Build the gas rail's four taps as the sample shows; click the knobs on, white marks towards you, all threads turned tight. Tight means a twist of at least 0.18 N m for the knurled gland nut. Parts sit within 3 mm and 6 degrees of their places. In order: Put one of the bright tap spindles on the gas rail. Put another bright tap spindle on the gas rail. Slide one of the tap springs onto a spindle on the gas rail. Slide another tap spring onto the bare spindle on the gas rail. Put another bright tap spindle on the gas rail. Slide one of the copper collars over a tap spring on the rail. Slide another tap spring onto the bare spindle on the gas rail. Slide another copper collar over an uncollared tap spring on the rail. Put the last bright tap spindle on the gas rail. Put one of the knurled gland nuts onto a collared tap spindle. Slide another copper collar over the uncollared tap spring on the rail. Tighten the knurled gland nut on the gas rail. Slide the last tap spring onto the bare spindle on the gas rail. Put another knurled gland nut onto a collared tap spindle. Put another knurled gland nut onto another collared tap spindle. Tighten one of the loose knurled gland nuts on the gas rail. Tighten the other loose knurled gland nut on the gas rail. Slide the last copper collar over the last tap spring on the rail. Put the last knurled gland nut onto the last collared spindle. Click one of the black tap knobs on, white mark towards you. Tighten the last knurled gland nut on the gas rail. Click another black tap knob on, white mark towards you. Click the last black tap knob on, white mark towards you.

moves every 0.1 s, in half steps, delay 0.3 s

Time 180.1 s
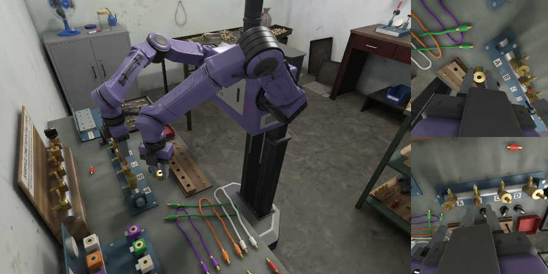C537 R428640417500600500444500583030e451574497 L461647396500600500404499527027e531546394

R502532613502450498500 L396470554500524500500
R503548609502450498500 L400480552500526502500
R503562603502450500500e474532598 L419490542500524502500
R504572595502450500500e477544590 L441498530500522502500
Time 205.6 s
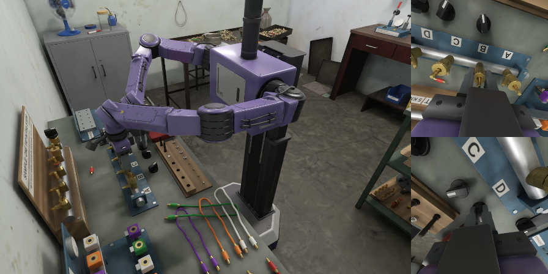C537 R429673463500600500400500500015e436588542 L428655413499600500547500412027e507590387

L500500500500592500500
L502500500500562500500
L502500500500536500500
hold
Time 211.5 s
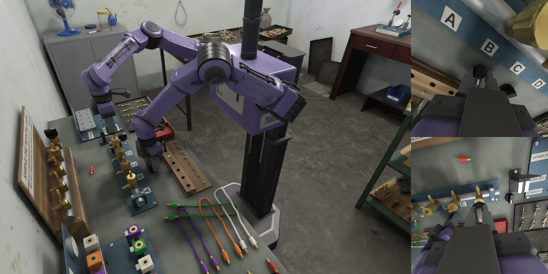C537 R408640448500600500450500587015e442571524 L447673429500600500419500559030e507561414

hold
hold
hold
hold
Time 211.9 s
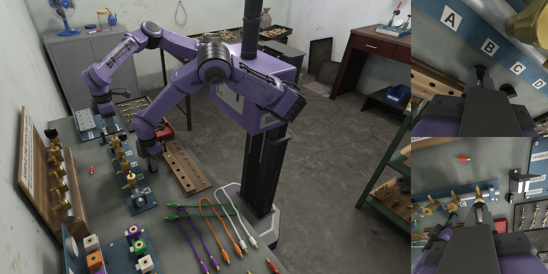C537 R408640448500600500450500587015e442571524 L447673429500600500419500559016e507561414

R502504500500502500500 L500488500
R502510500 L498472498500502500500
R502516500 L494444495500510500500
R500516500 L491420491500518500500
R500512500 L482402484500524500500
L472396477500526500500
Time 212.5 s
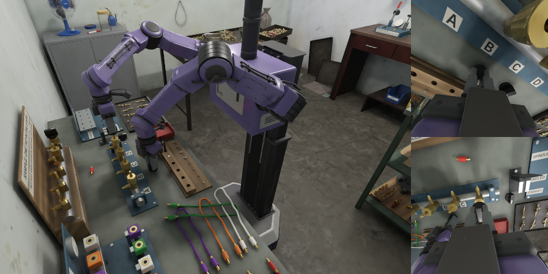C537 R408641448500600500451500587015e442571524 L447670429500600500420500560016e508560414

L457400465500528500500
L446408456500528500500
L435424449500528500500e491526471
L431440445500528500500
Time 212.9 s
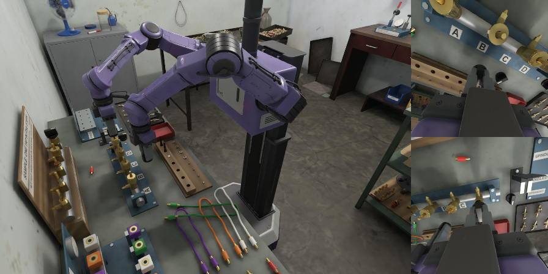C537 R408643448500600500451500587015e441572524 L444654426500600500429500570016e513554411

L441464452500526500500
L456482461500522500500
L474494477500516500500
L485498488500510502500
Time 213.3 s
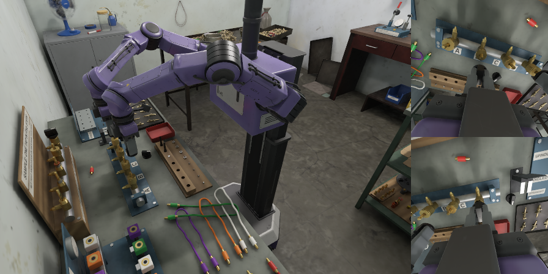C537 R408643448500600500451500587015e441572524 L433641417500600500442500581016e512557406

L494498495500506502500
L498500500
hold
hold
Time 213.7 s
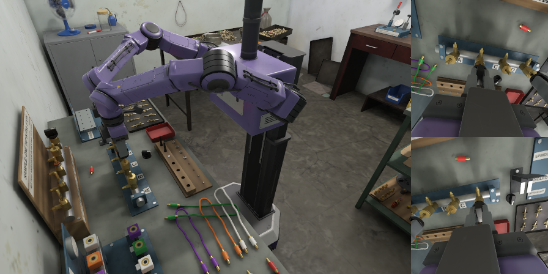C537 R408643448500600500451500587015e441572524 L428640413500600500450499586016e509562405

L500500500
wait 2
L500504500500502500500
L500508500
L500514500
L500516500500502500500
hold
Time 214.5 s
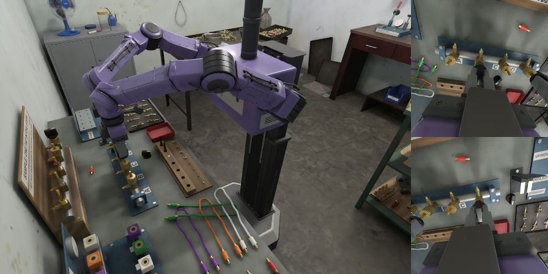C537 R408643448500600500451500587015e441572524 L428640413499600500450499587016e509563405

L502506500
hold
hold
hold
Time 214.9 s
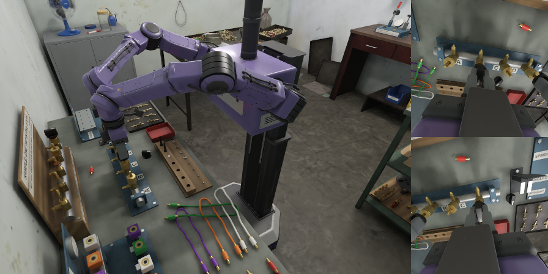C537 R408643448500600500451500587015e441572524 L428643413500600501452499588016e508564405

R500506500 L500506500
R500514500 L500514500
R502526500 L500526500
R502534500 L500534500
R502534500 L500534500
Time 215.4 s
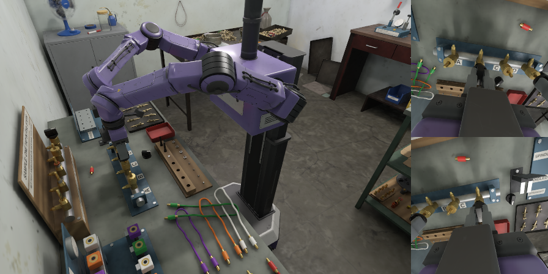C537 R408643448500600500451500587015e441572524 L428643413499600501452499588016e508564405

R500532500e492520497 L500532500
R500536500 L500536500500500498500
R500540500 L500538500
hold
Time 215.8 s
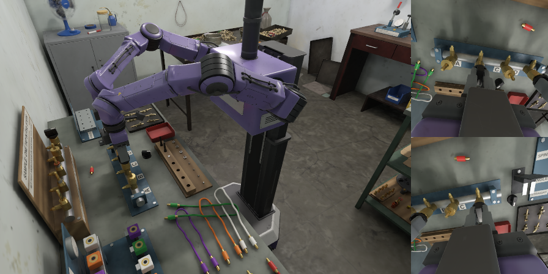C537 R408646448499600499451500587015e441573523 L428646413499600500452499587016e507565405

R500534500 L500534500
R500522500 L500524500
R500510500 L500512500
R500502500 L500504500
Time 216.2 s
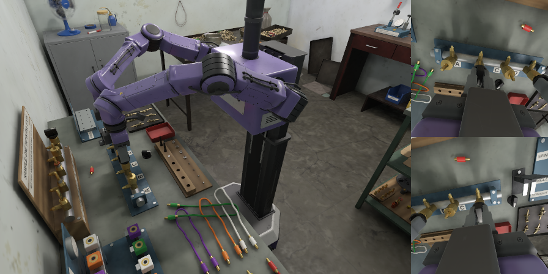C537 R408646448498600499451500587016e440574523 L428646413498600500451499587016e507565405

R500494500 L500496500
hold
L500494500
hold
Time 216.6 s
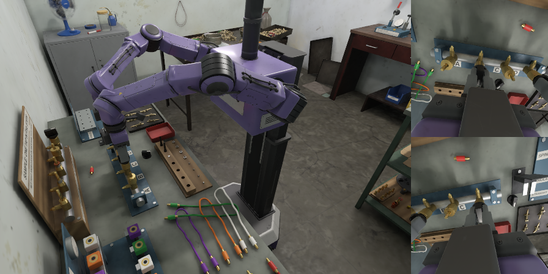C537 R408646448500600500451500587015e441574523 L428646413499600500451499587016e508565405

hold
R500494500500500500514 L502494500500500500514
hold
R502494502
hold
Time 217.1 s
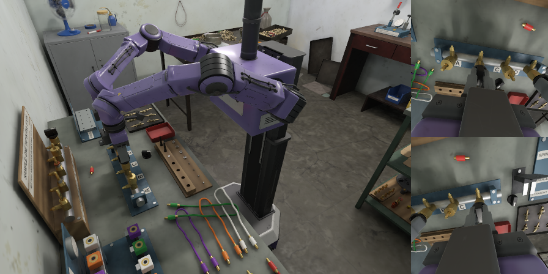C537 R408646448500600500451500587015e441573524 L428646413500600500452499587016e508565405

R500500500
R500492500 L500492500
R500482500 L500482500
R502468500 L500468500
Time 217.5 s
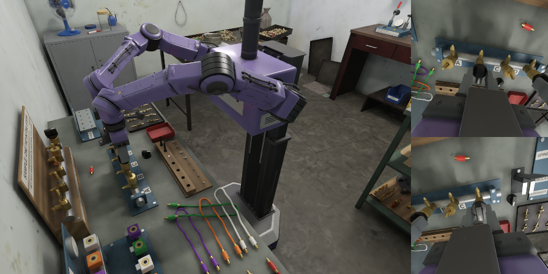C537 R408645448500600500451500587029e441573524 L428645413499600500452499587030e508564405

R502464504 L501462506500502500500
R495468532500502500500e501488530 L507464531500510500500e510482505
R487480563500506500500e496490558 L516476564500522500500e509478513
R480500594500508500500e493496584 L522502595500530500500e504482522
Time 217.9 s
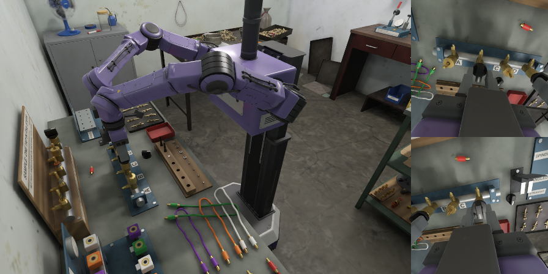C537 R408643448500600500451500587029e441572524 L428643413500600500452499587030e508563405

R479522610500508500500e494504594 L525526613498532500500e497488532
R481548611500508498500e495516590 L526552615500532500500
R482570599500508498500e494528580 L525570607500532500500
R484588581502508500500e493536564 L522586595500534500500
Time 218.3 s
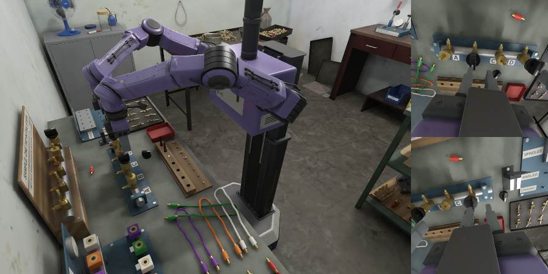C537 R406638456500600500453500588029e441570532 L430638421499600501460499592030e510560407

R488596561502508500500e492540543 L520594582500534500500
R494586542502508500500 L514584560502532500500
R498566524500506500500 L510566537502528500500
R499540510500504500500 L506542517502520500500
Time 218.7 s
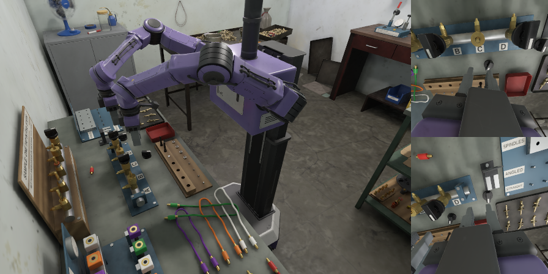C537 R403649474500600500457500590029e440574547 L434649440500600500479500598030e507561413

R500520502 L503522506500512500500
R500508500 L502510502
hold
hold
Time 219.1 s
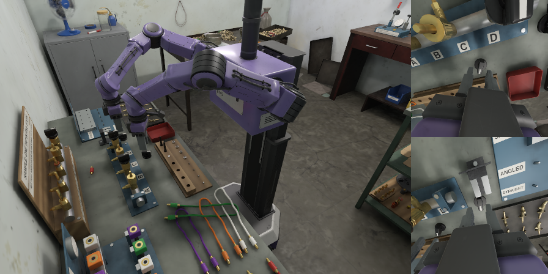C537 R402661480500600500461500592029e439578549 L436661449500600500496500600030e503567416

hold
hold
hold
hold
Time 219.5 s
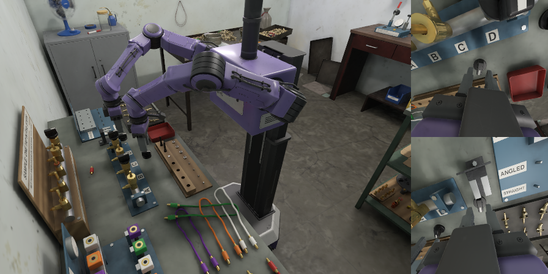C537 R402662480500600500461500592029e439579549 L436663449500600500498500600030e503568416

R504518502500502500500 L500516502
R506538505500504500500 L502536502500502500500
R506552505 L502550502
R502552502 L500550502
R500540500e493522493 L500538500
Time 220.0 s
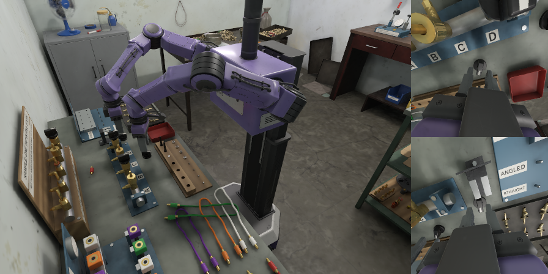C537 R402664480500600500462500592029e439579549 L436664449500600500498500600030e502568417

R500526500 L500526500
R500514500 L502514500
hold
hold
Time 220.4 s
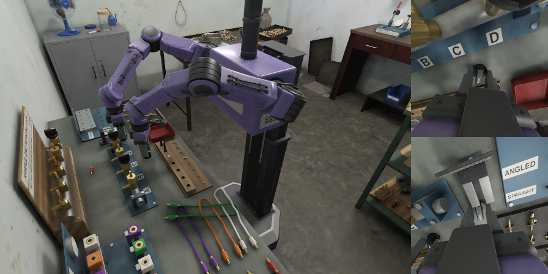C537 R403672480500600500463500593029e438582548 L436672449500600500499500600030e500572418

hold
R500500500500500500470 L500498500500500500470
hold
hold
L500500500
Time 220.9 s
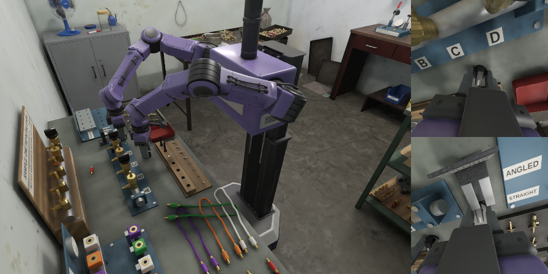C537 R403673480500600500463500593029e438583548 L437673449500600500499500600030e500573418

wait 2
R502486500 L500488500
R502468498 L500470498500498500500
R502434496500498500500 L501438490500492500500
R503404490500496500500e513462509 L502410478500484500500
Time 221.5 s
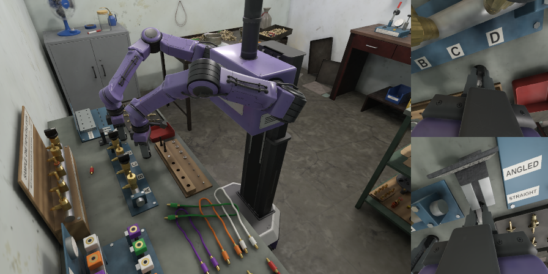C537 R403673480500600500463500593015e438583548 L437673449500600500499500600016e500573418

R506380481500494500500e516454504 L504390460500478500500
R512372465500494500500e515452489 L504384442500476500500
R518378446502494500500e513452467 L504392426500476500500
R524390424502494500500 L503402410500476500500
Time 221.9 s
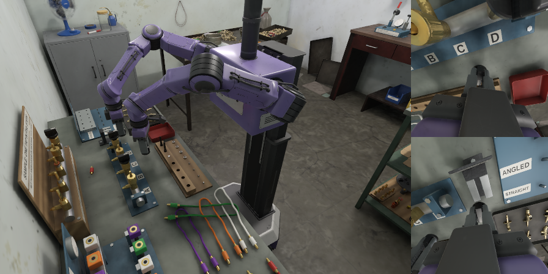C537 R403664480500600500462500592015e439579549 L436665448500600500495500600016e503568417

R530412405502492500500 L503416396500476498500e542470448
R534434389500492500500 L502430386500474498500
R539458375500492500500 L503448376500474498500
R542482370498494500500e509498388 L503464370500474500500
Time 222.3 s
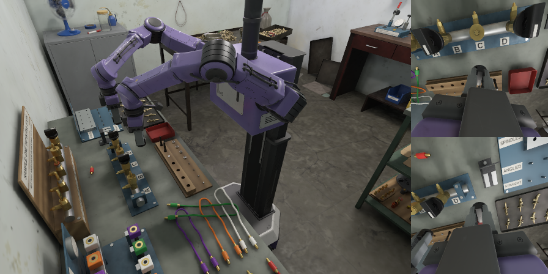C537 R405643472500600500459500591015e441571545 L437646437499600500481500598016e510558411

R542504370498494500500e510514386 L503486370500476500500
R539520375498494500500e511526391 L505506376500476500500
R530528401498492500500e511528411 L502524402498478500500
R522530428e511526435 L501532432498478500500
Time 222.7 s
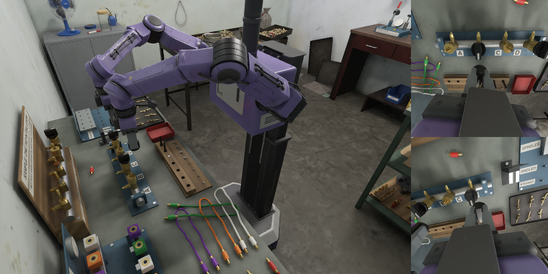C537 R411634452500600501455499589015e443567528 L437635416500600501466499594016e516555402

R512522459498496502500e506518464 L500526464498484500500
R506514483 L500514484
R503504494500498500500
hold
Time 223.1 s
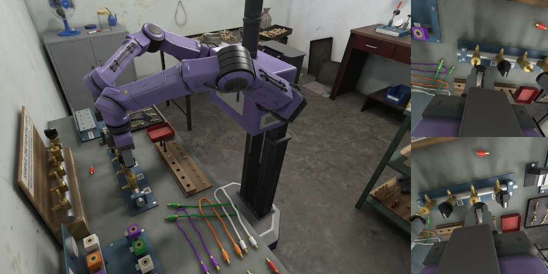C537 R417638433500600501451500587015e445571511 L438638398500600501454499589016e518557395

hold
R500500500500500500500
hold
R500500502
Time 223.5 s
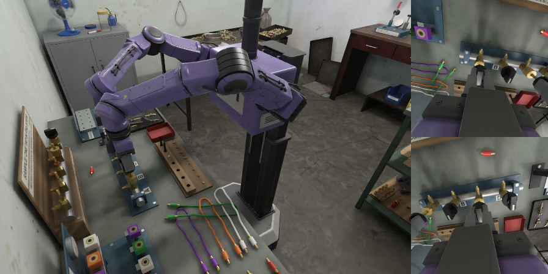C537 R418640431500600500450500587015e446572509 L438640396500600500450500587016e517558395

hold
hold
R500506500 L502504500
R500512500500502500500 L502510500
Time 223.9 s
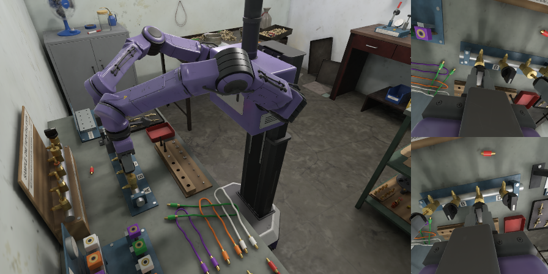C537 R418640431500600500450500587015e446572509 L438640396500600500450500587016e517558395

R500518500 L502514500
R500518500 L502516500
R500512500
L500506502
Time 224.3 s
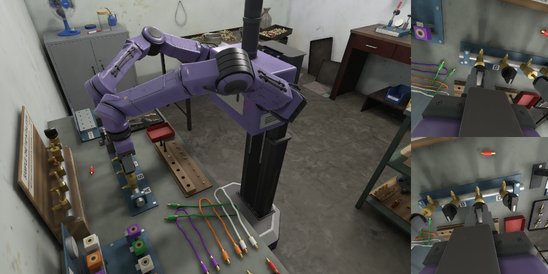C537 R418641431500600500450500587015e445573509 L438641396500600500450500587016e517558394

hold
hold
hold
R500506500 L500506500
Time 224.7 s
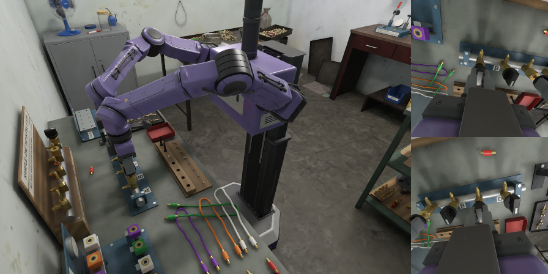C537 R418643431500600500451500587015e445573509 L438643396500600500450500587016e517559394

R502514500 L500514500
R502526500 L500526500
R500534500 L500534500
R500534500 L500532500
R500532500 L502532500
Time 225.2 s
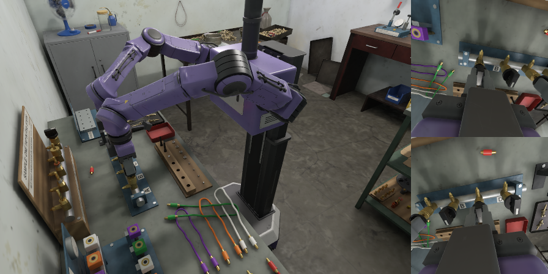C537 R418644431500600500451500587015e445574508 L438644396500600500450500587016e517559394

R500536500 L500536500
R500538500 L500538500502500496500
hold
hold
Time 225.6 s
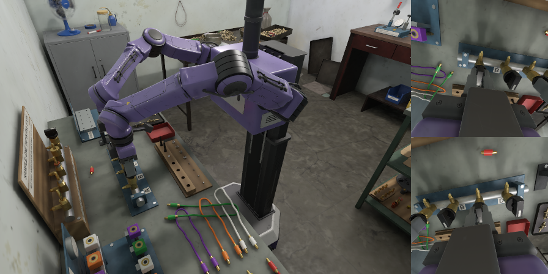C537 R418646431499600499451500587015e445575508 L438646396498600499450500587016e516560394

R500526500 L502524502
R500514500 L502512502
R500504500 L502502502
R500498500e498504504 L502496502
R500496502e498502504 L502494502
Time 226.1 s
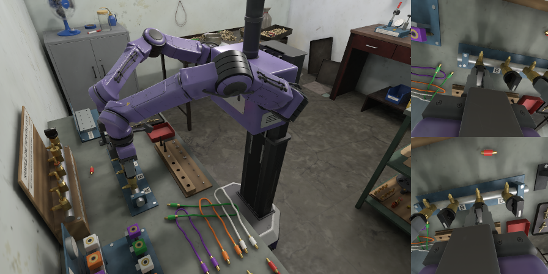C537 R418646431499600499451500587015e445575508 L438646396498600499450500587016e516560394

hold
hold
R500496502500500500534 L502494502500500500534
hold
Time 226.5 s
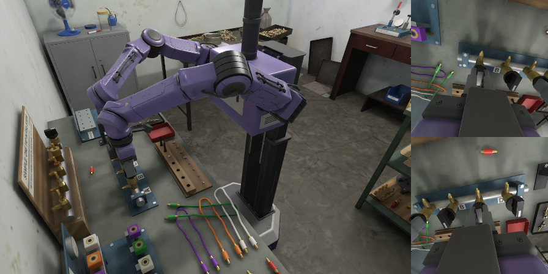C537 R418646431500600500451500587015e445575509 L438646396499600500450500587016e516560395

hold
hold
hold
hold
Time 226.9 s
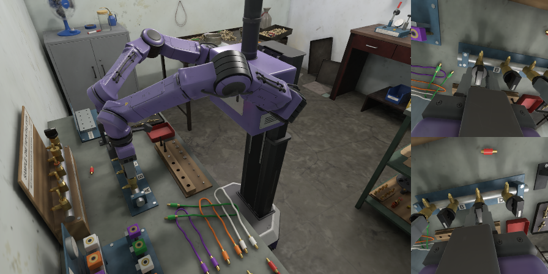C537 R418646431500600500451500587015e445575509 L438645396499600500450500587048e516559395

hold
hold
R500500498
R500492498 L500492500
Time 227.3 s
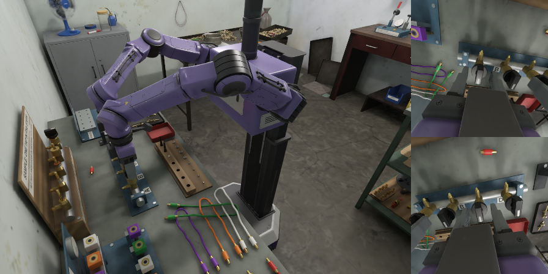C537 R418645431500600500451500587049e445574509 L438645396499600500450500587050e516559395

R500480500 L500480500
R502466500 L500468500e509494495
R501458508 L506462497
R500460538 L538462482
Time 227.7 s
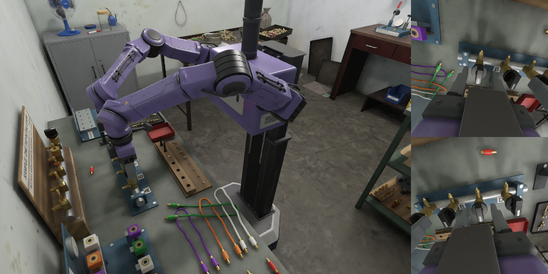C537 R418645431500600500451500587049e445574508 L438645396500600500450500587050e516559395

R500466578e488466581 L574464465
R501470611e484464615 L605466453
R503472629e489468630 L620470448
R502476635e496476632 L627472443
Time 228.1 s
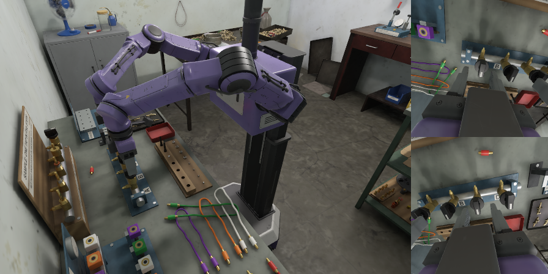C537 R418639434500600500451500587049e445571511 L441639394499600500450500587050e519557394

R500480635e504484633 L627478441
R500482635e513494632 L627480441
R500482635e519502629 L622482444
R500484637e525512627 L605486455
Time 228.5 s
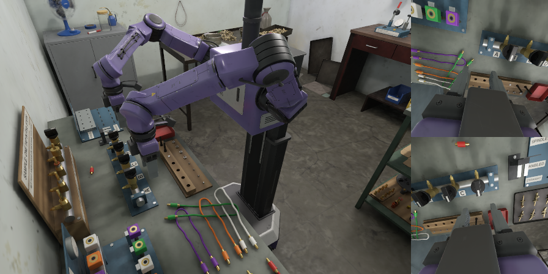C537 R418634455500600499451500587049e443565531 L461633385499600500450500587050e537548386

R501486631e530518620 L582490464
R501490611e528522599 L548496479
R499496584 L523500488
R499498550
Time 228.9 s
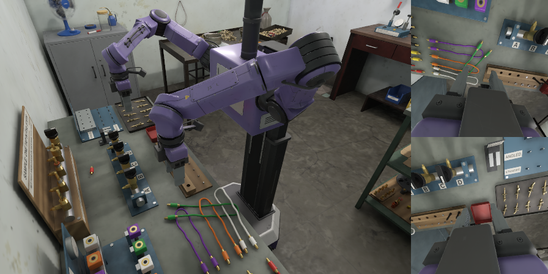C537 R418631478500600499451501587049e446565554 L480630376498600500450499587050e558546380

L500502498500500498500
hold
hold
hold
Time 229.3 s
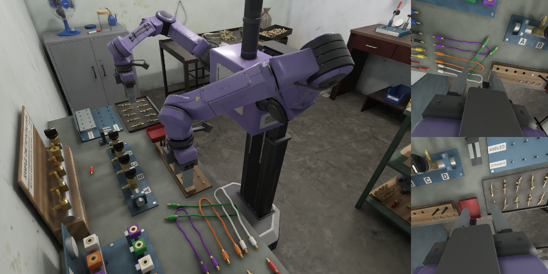C537 R418630492500600499451501587049e451569568 L485630374499600500450500587050e564546379

L500500500
hold
hold
hold
